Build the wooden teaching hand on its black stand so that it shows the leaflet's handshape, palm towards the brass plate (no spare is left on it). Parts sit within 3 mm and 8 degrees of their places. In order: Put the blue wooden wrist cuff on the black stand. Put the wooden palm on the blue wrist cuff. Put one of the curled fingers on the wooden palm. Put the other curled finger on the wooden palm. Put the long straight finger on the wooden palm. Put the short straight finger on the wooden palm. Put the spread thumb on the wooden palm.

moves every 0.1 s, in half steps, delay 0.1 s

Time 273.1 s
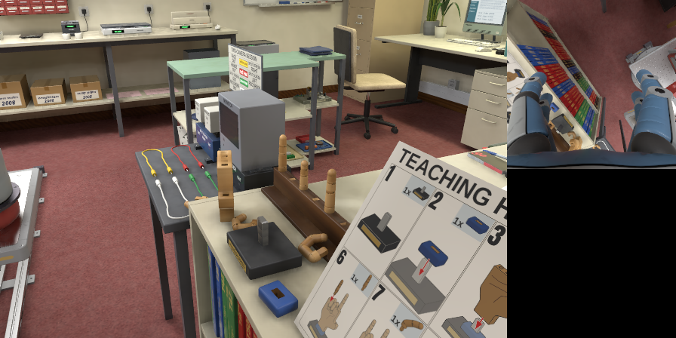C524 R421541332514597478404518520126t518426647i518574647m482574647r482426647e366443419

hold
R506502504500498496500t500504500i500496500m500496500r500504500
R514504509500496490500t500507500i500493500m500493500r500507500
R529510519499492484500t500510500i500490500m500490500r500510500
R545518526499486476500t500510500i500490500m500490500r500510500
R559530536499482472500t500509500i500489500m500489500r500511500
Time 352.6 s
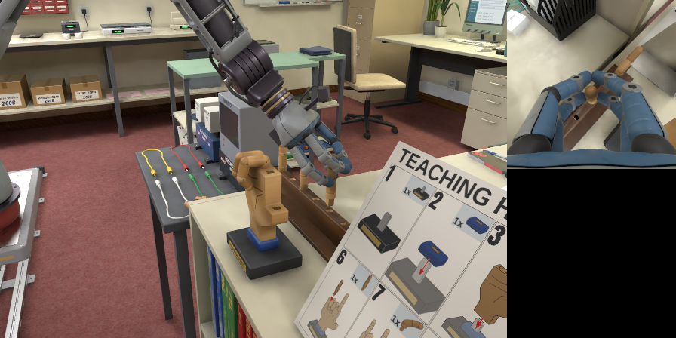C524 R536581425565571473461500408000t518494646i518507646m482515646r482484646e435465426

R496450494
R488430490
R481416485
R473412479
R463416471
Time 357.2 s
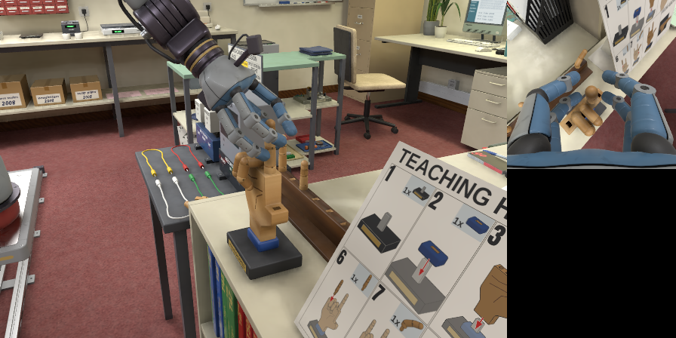C524 R507559402565571472460500408031t518476647i518523647m482524647r482476647e401447413

R490474504
R486468507t500499500i500501500
R480466511
R477472517
R475480531
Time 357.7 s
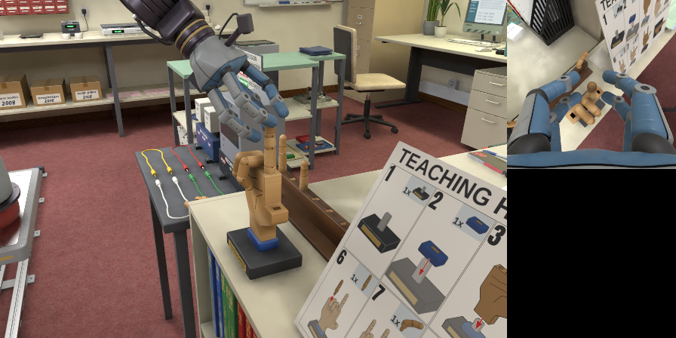C524 R503551404565570472460500408032t518476647i518524647m482524647r482476647e393445413

R478486547
R487494567
R495502582
R512514590
R526526591
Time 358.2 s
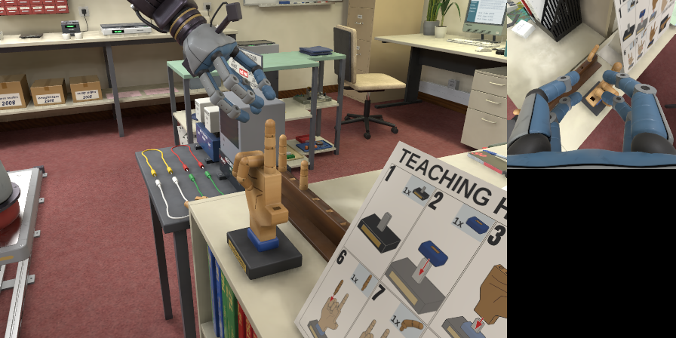C524 R499549421565570472460500408033t518476647i518524647m482524647r482476647e389444416

R539538587
R543548578
R547560568
R550566560
R550574548
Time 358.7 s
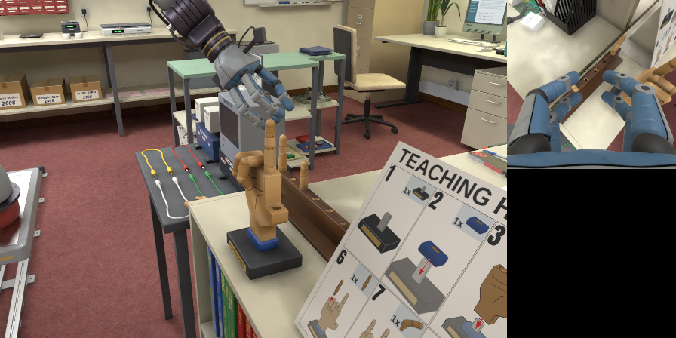C524 R510562442565571472460500408033t518476647i518524647m482524647r482476647e407450428

R547576536
R541572524
R533562517
R522544509
R516530503
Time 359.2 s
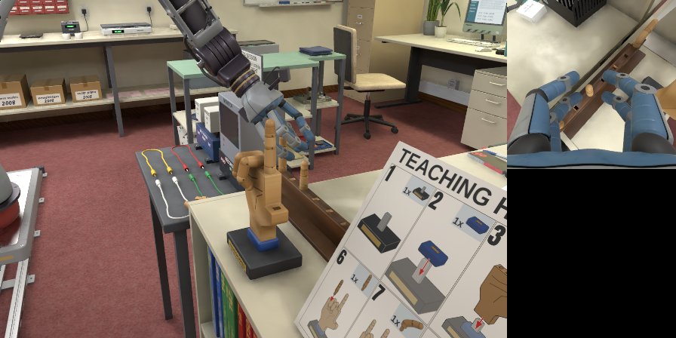C524 R521581450565571472460500408033t518475647i518524647m482524647r482476647e427462439

R506514502
hold
R500498500
hold
hold
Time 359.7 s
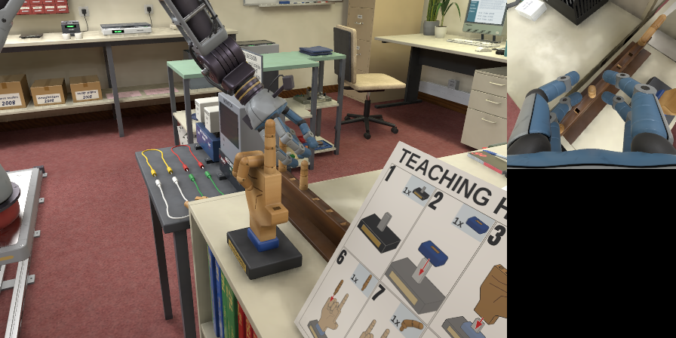C524 R523583450565571472460500408033t518475647i518524647m482524647r482476647e430465440

R502508498
R506516498
R510524496
R512530494t500502500i500498500m500498500r500502500
R512532494m500498499
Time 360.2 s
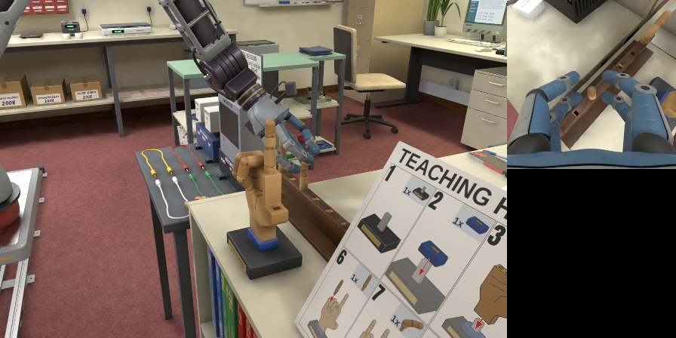C524 R524587449565571472460500408033t518476647i518524647m482524647r482476647e432467441

R510528496500498500500t500506499i500492498m500492498r500508498
R506518498t500502500i500498500m500498500r500502500
R504510498t500504499i500495499m500495499r500505499
Rt500499500i500501501m500502501r500498501
hold
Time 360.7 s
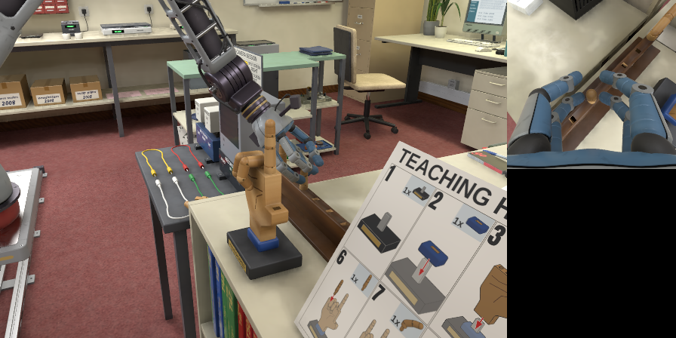C524 R526592448565571473461500408023t518480646i518519646m482519646r482481646e437471442

Rt500500501i500500501m500500501r500500501
Rt500504500i500496500m500496500r500504500
Rt500504500i500495500r500505500
Rt500505500i500495500m500495500r500505500
Rt500504500i500495500m500496500r500505500
Rt500504500i500495500m500496500r500505500
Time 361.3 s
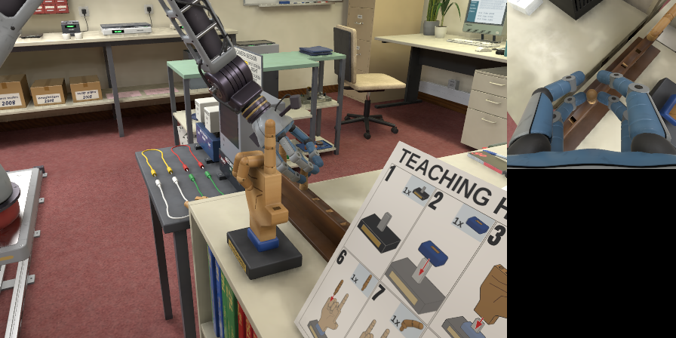C524 R526592448565571473461500408015t518484646i518515647m482516647r482484647e437471442

Rt500505500i500495500m500501500r500500499
Rt500505500i500495500r500500499
Rt500504500i500495500
Rt500505500i500495500m500499500
Rt500505500i500495500m500499500
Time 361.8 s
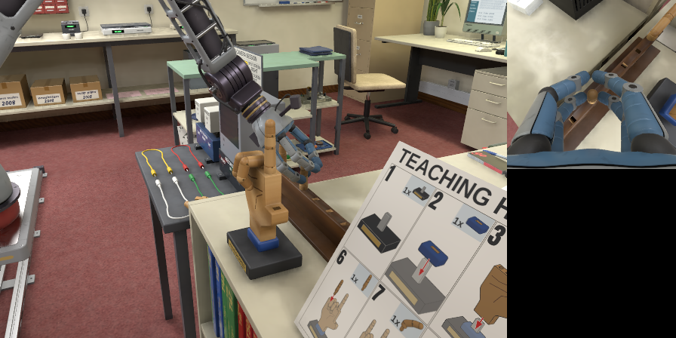C524 R526592448565571473461500408001t518491646i518508647m482517647r482485646e437471442

hold
Rt500502498i500495497m500494498r500505498
hold
Ri500495497
R500494500t500504499i500494498m500494498r500506499
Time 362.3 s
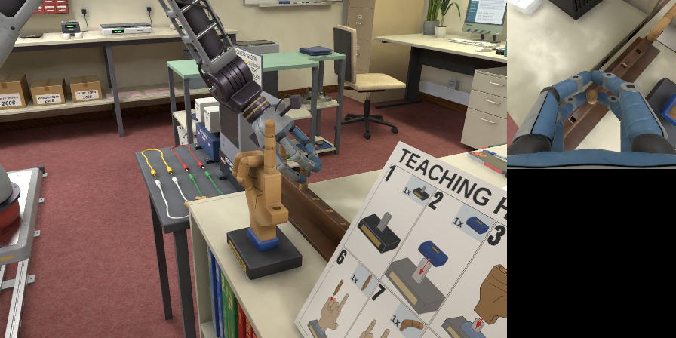C524 R526592448565571473461500408000t518493646i518506646m482515646r482485646e437471442

R500486500t500504499
R500476500
R500472500
R500474500
R500482500
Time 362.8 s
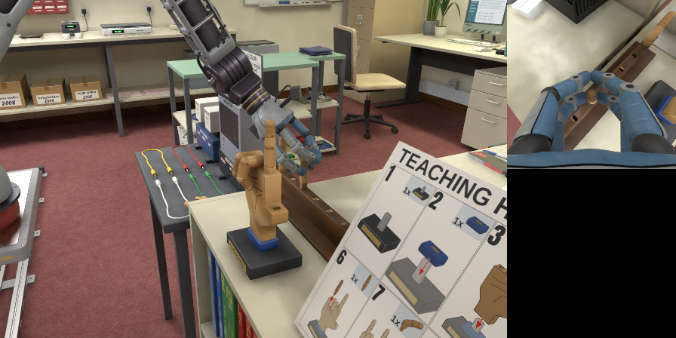C524 R526587448565571473461500408000t518493646i518505647m482515646r482486647e434468441

R500492500t500503499i500495498
hold
hold
R500484500
R498468498
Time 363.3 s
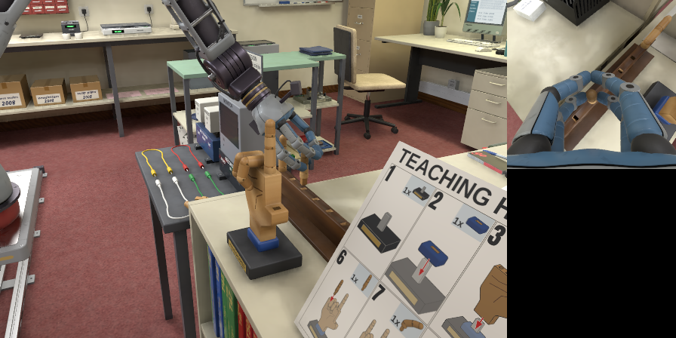C524 R526585448565571473461500408000t518493646i518505647m482515646r482486647e433467440

R492446492t500503499
R487430484i500496498
R479412473t500502498
R470408461
R460412448
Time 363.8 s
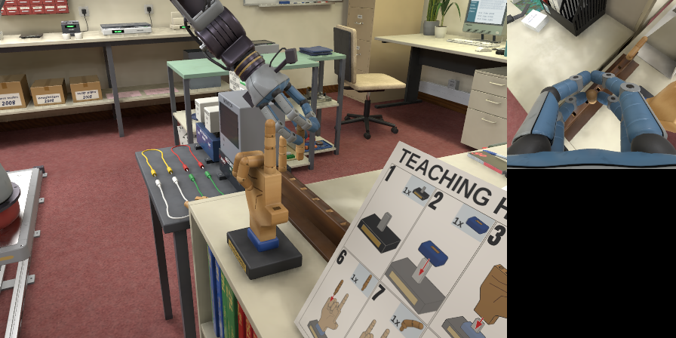C524 R522567444566570473461500408000t518493646i518505647m482515646r482486647e422458434

R449428436
R441448426
R437468422
R443488428
R452502440
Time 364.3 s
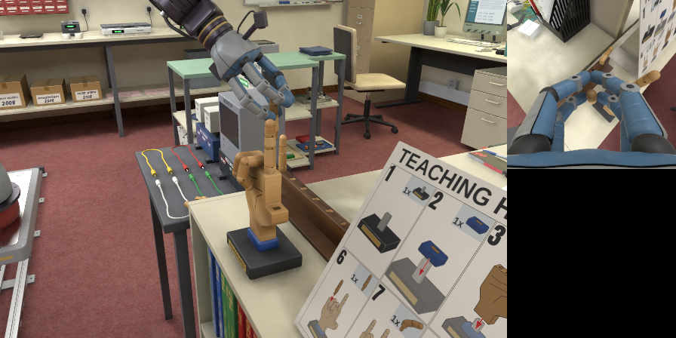C524 R508552425566570473461501408000t518492646i518505646m482515646r482486647e401447421

R466510457
R479512473
R489510486502500502500
hold
hold
